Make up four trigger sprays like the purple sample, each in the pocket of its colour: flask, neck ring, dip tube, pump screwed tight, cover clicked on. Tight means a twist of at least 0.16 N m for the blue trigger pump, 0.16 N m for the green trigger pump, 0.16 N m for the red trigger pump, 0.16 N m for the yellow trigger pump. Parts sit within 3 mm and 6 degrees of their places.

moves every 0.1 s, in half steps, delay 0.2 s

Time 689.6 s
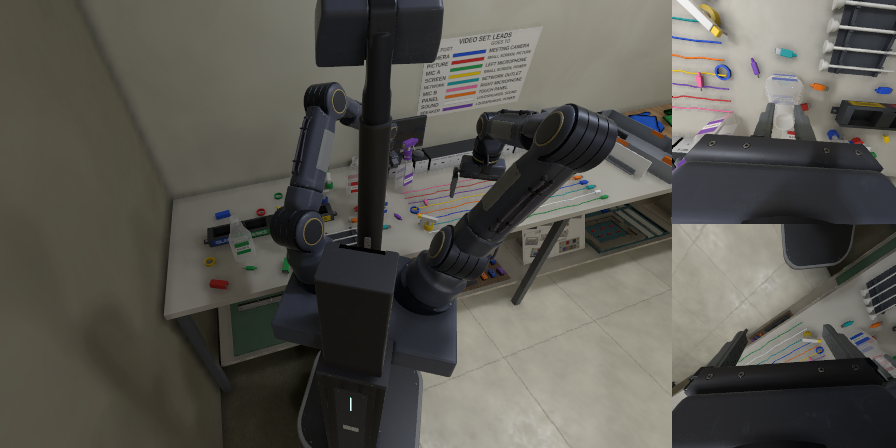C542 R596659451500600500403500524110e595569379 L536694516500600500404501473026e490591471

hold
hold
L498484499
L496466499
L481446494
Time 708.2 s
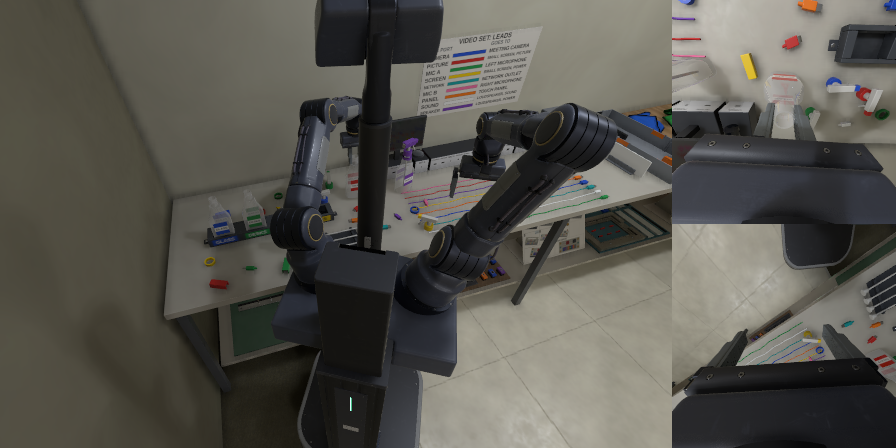C542 R596659451500600500403500524110e595569379 L514690553500600500402500479026e484607485

L424436453
L407454443500498500500
L400468435500496500500
L399480434
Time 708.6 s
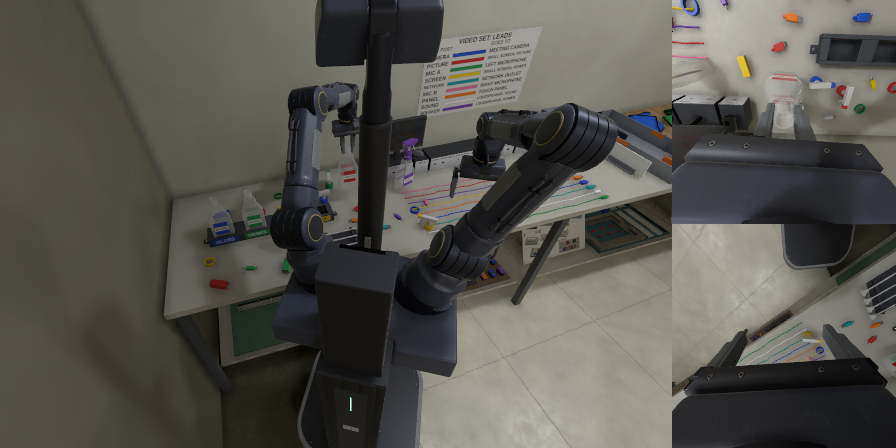C542 R596659451500600500403500524110e595569379 L504675547500600500402500478026e476594477

L394488433497496500500
L393494434497496500500
L394496433500496500500
L396496434500496500500
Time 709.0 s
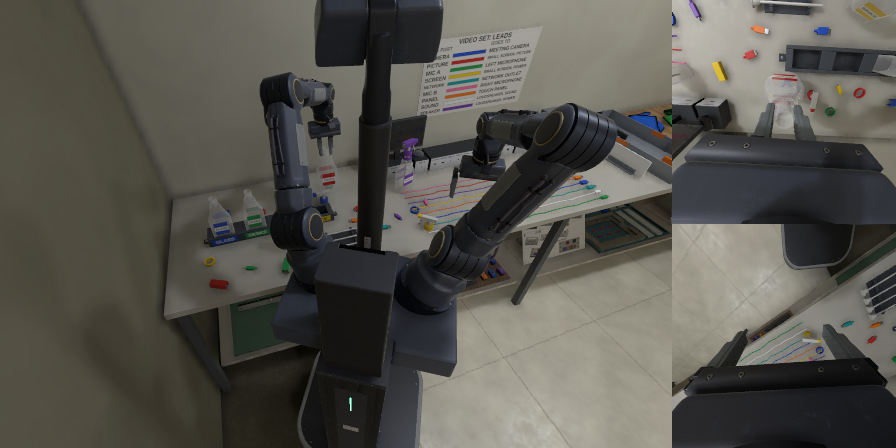C542 R596659451500600500403500524110e595569379 L482670534500600500403500475026e462582464

L397500435
L402510436499498502500
L405520439499498502500
L429534454
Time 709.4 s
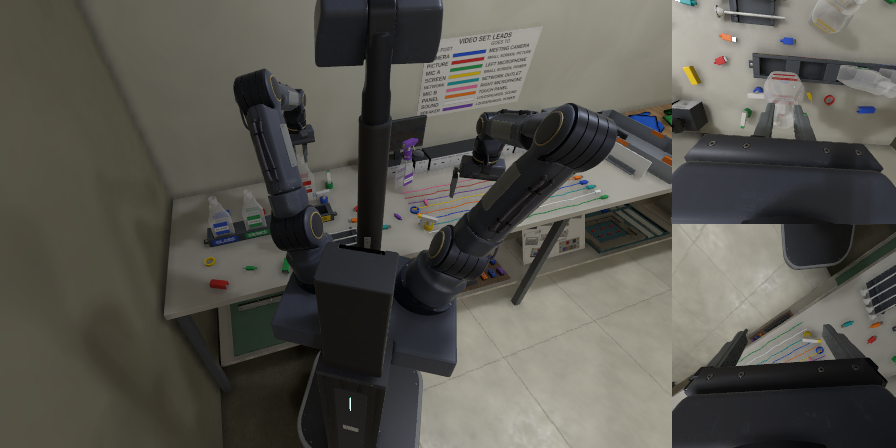C542 R596659451500600500403500524110e595569379 L460669520501600500404501473026e450576451

L455546472
L479542485
L494528495
L498516499
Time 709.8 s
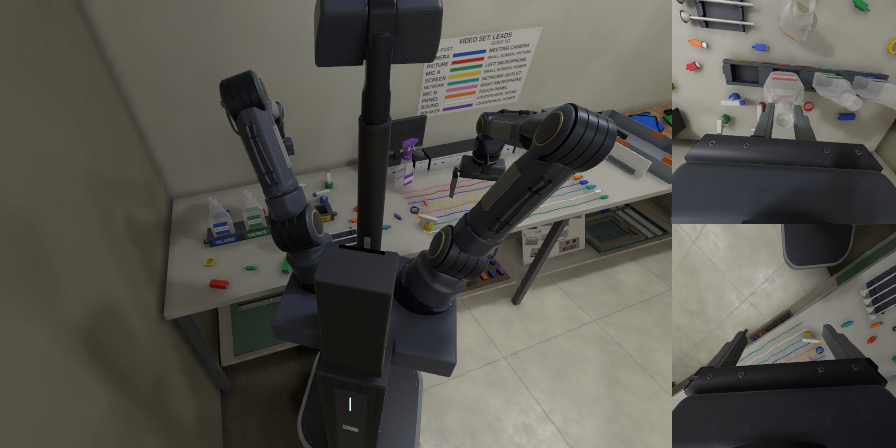C542 R596659451500600500403500524110e595569379 L444676510500600500404500472026e445574445

L500508500
hold
hold
hold
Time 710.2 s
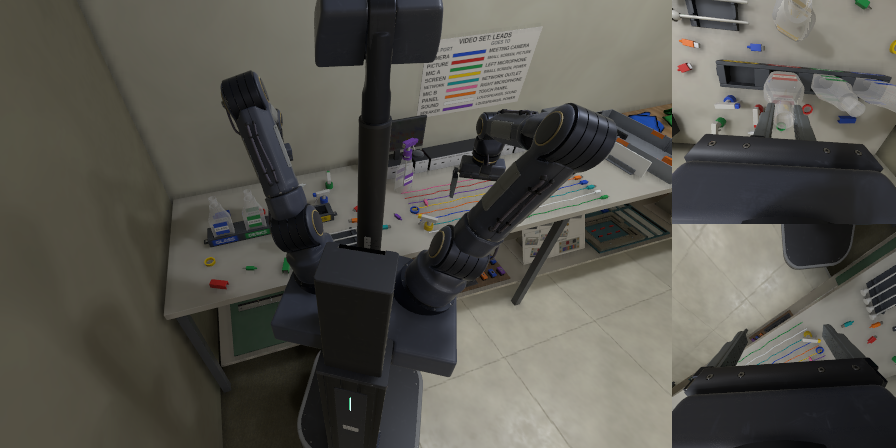C542 R596659451500600500403500524110e595569379 L443680510500600499404500472026e445575447

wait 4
L501502498
hold
hold
hold
L500508500502500501500
L500518500
L500528500503502500500
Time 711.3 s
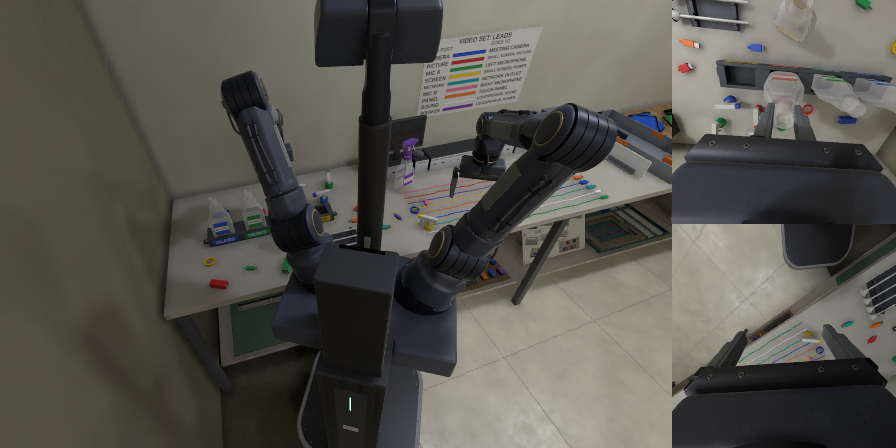C542 R596659451500600500403500524110e595569379 L444680510500600500404500472026e445575447

L500534500
L500538500
L500540500
L501532498
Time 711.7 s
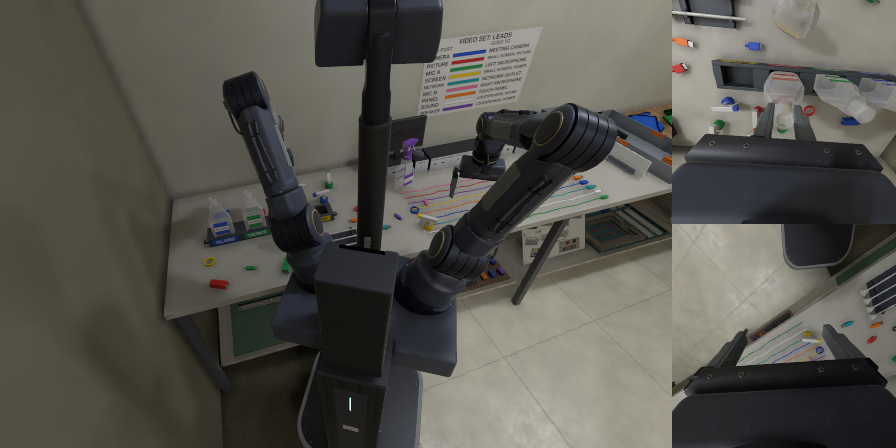C542 R596659451500600500403500524110e595569379 L444686510500600501404500473026e445576449

L500522497
L500514497
L500508500500500500516
L500504500
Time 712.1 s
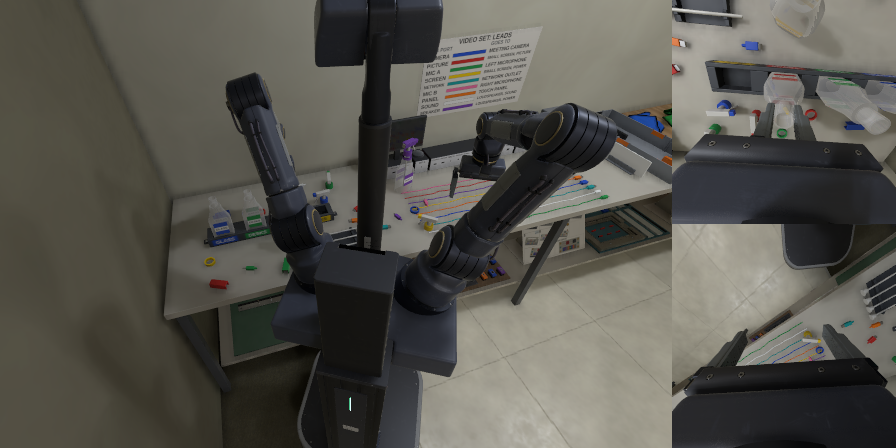C542 R596659451500600500403500524110e595569379 L444692510500600501404500473026e446579453

hold
hold
hold
hold
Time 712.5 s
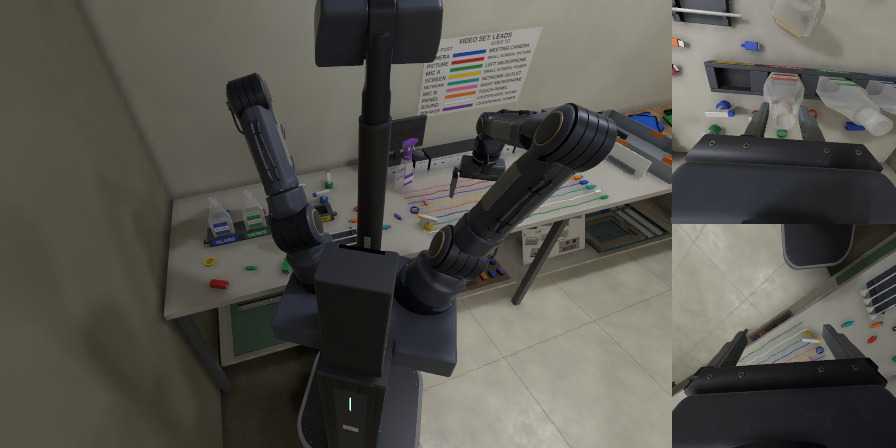C542 R596659451500600500403500524110e595569379 L444693510500600501404500473042e446579454

hold
hold
L501482498
L501462496500500500506
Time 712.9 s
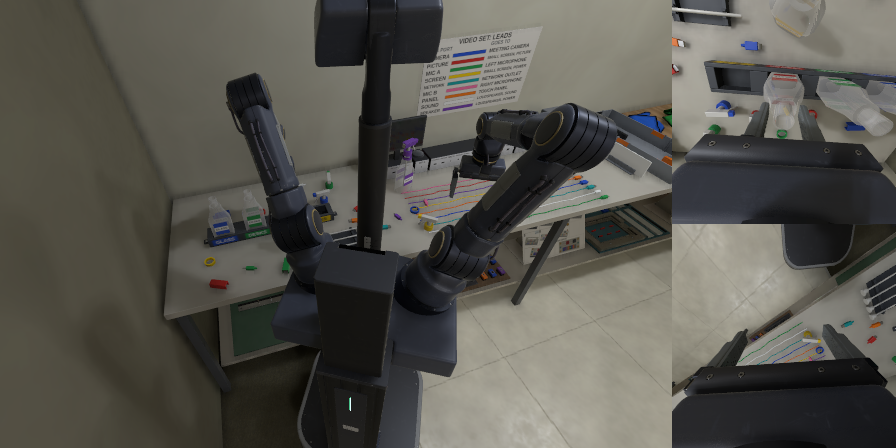C542 R596659451500600500403500524110e595569379 L444693510500600501404500473042e446579454

L502436486500504500500
L505422470500510500500
L514428435500526500500
L521450402498540499500
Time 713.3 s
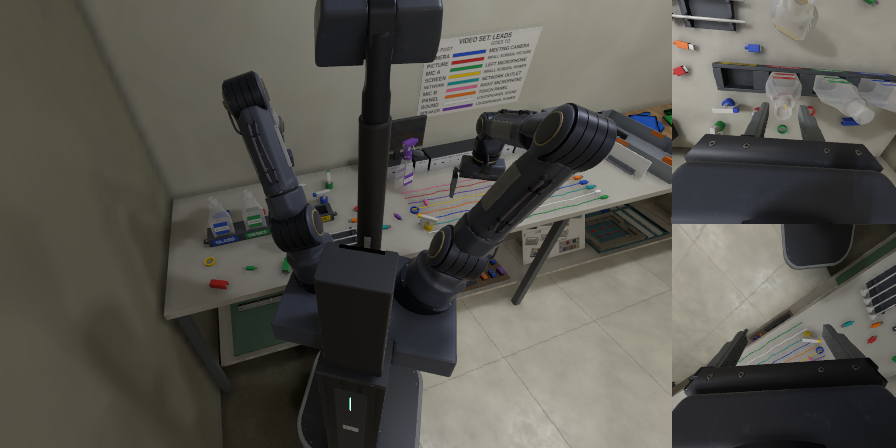C542 R596659451500600500403500524110e595569379 L444683508500600501403500475042e445576448

L524474386497544500500
L521496386497544500500
L518526412498532499500
L511548444498518499500
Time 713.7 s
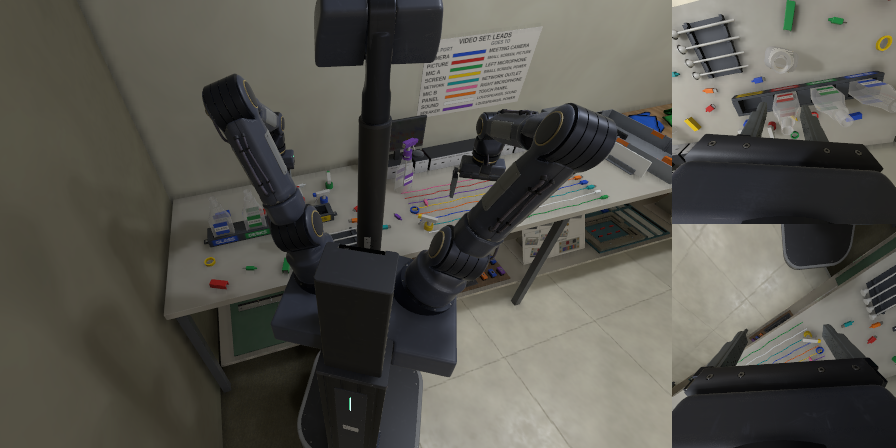C542 R596659451500600500403500524110e595569379 L448673488500600501400500503048e443570426

L506548471
L504534490
L501518498500500500500
L498508499
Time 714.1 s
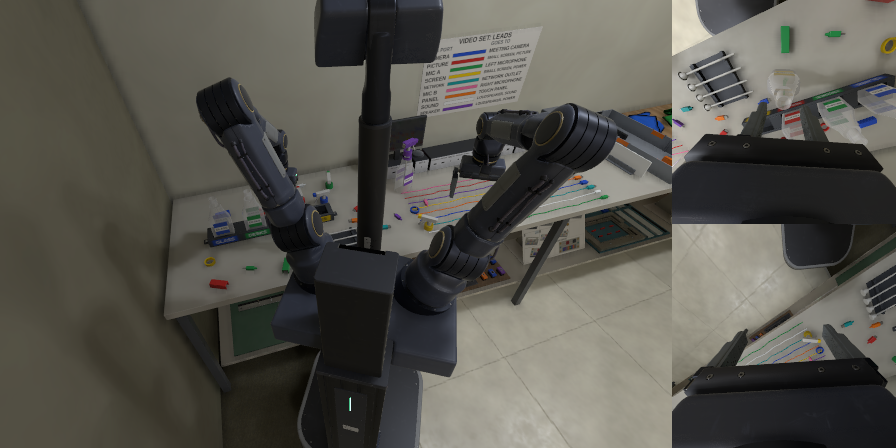C542 R596659451500600500403500524110e595569379 L450681477500600500401500515048e442569420

hold
L500502500
hold
L500502500
L500504500
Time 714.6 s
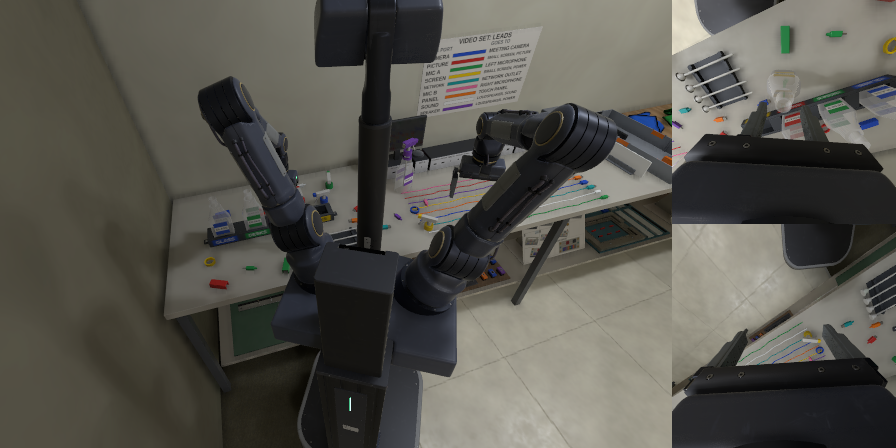C542 R596659451500600500403500524110e595569379 L450682477500600500401500515048e442569422

L500514500500496500500
L502528501500490500500
L502544501
L500554500500498500483
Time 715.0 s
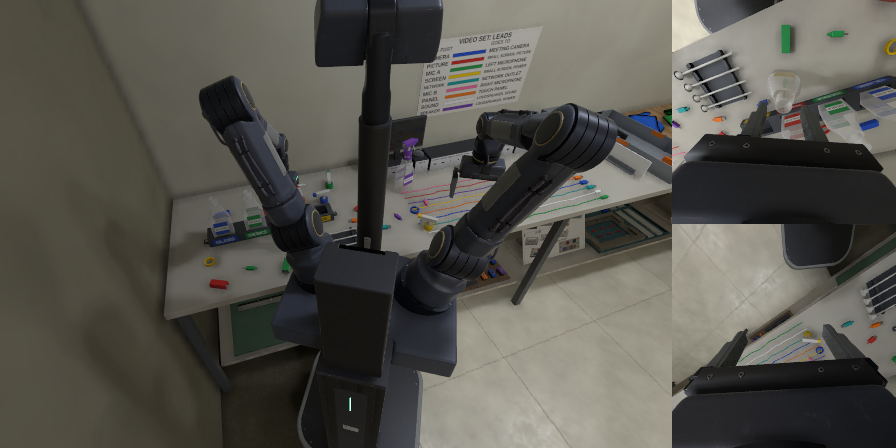C542 R596659451500600500403500524110e595569379 L450684477500600500401500513048e442569423

L500542500
L500524500502500501500
hold
hold
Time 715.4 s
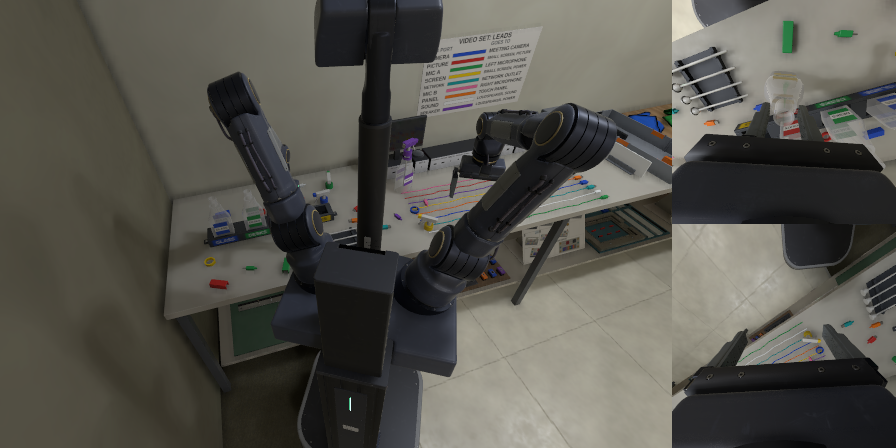C542 R596659451500600500403500524110e595569379 L450693478500600500401500511033e443571433

hold
L500502497500500500485
hold
hold
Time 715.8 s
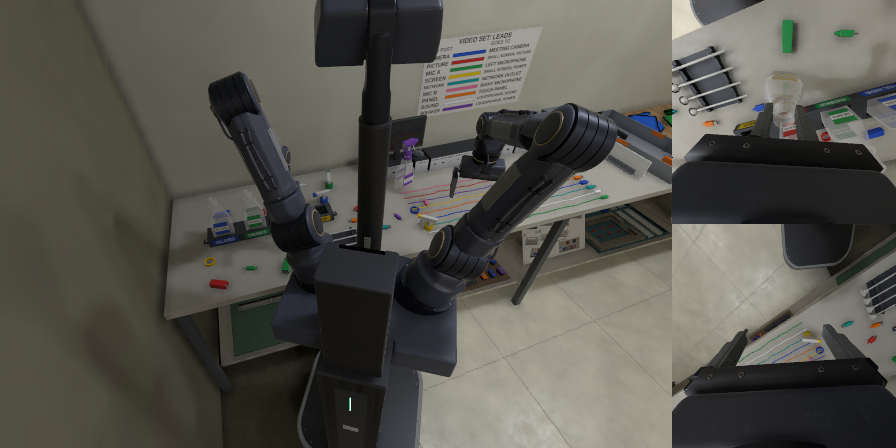C542 R596659451500600500403500524110e595569379 L450694478500600500401500511027e443571434

L500502500
hold
hold
L500484500
L500462500
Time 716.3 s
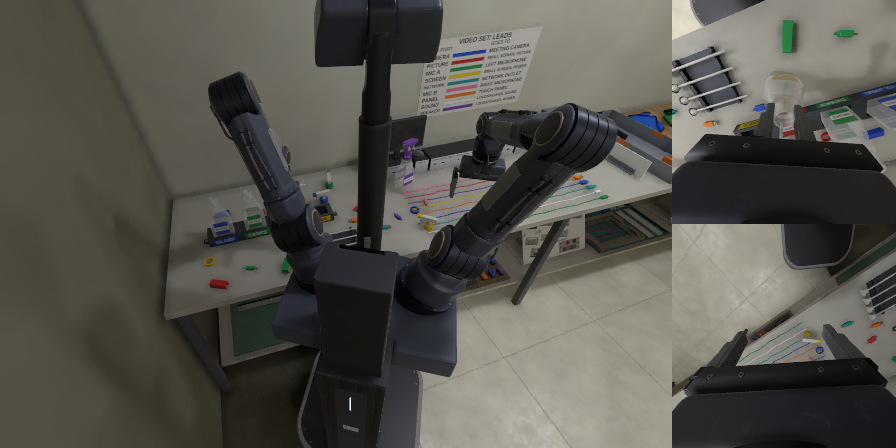C542 R596659451500600500403500524110e595569379 L450694478500600500401500511026e443571434

L503430503500498500500
L506404508500494500500
L513388522500490500500
L521388537500486500500
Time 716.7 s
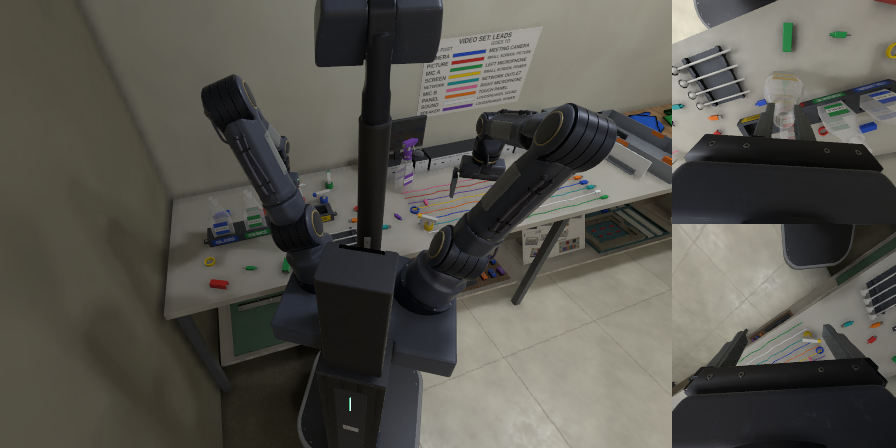C542 R596659451500600500403500524110e595569379 L451683478500600500400500509026e442570425

L534404558498482499500
L544418578500480500500
L554440594500476500500
L558466601500476500500
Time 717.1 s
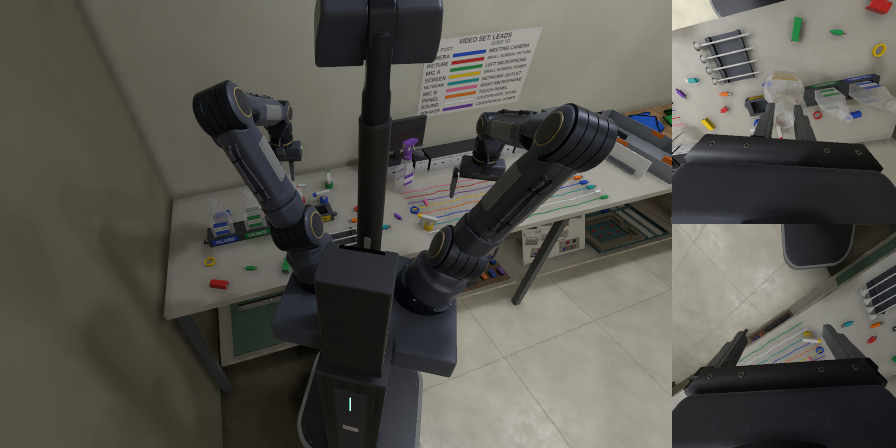C542 R596659451500600500403500524110e595569379 L456660488500600500400500498026e441569417

L558500601500478500500
L552530590503480500500
L541566572503484500500
L528592550501488498500
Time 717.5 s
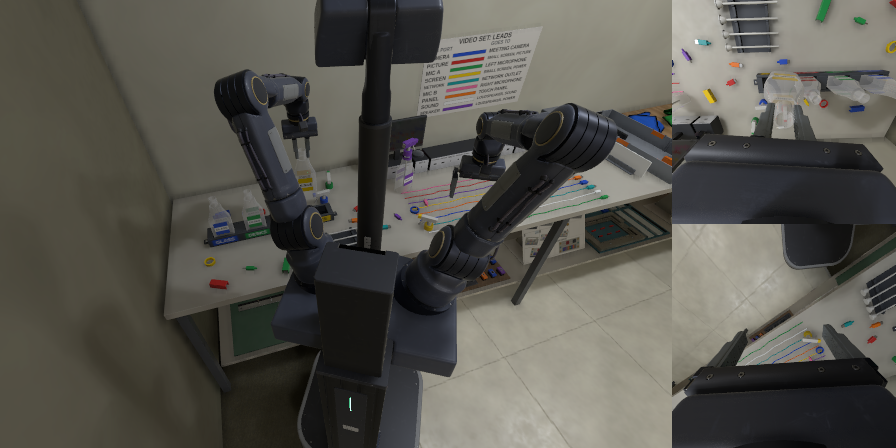C542 R596659451500600500403500524110e595569379 L468655509499600499402499481026e446571435

L516596527501492498500
L506586511502494501500
L502564501
L498538499
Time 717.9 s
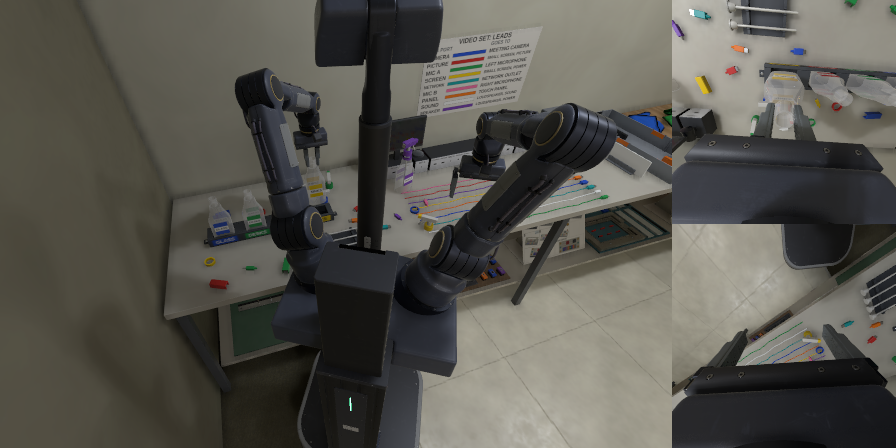C542 R596659451500600500403500524110e595569379 L474673518500600500404500473026e453576452

L497516497
L498508499
hold
hold
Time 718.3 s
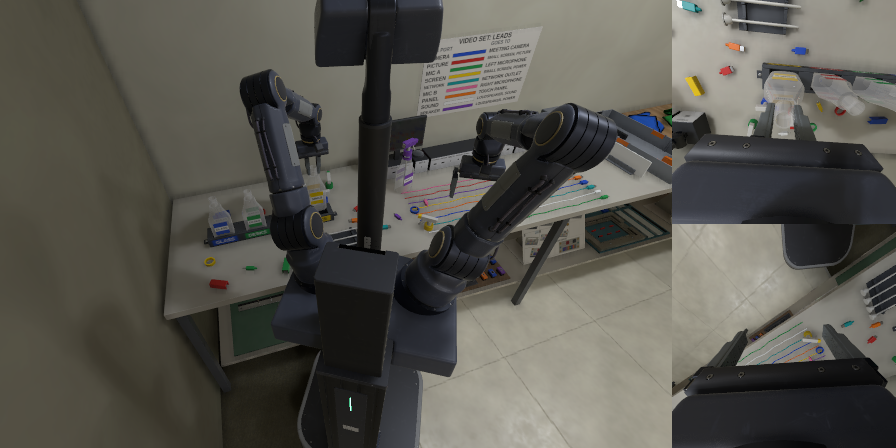C542 R596659451500600500403500524110e595569379 L474679518499600500404499473026e454578456

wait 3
L500510497501500498500
L498518496
L497526497501500498500e492508509
L500532500
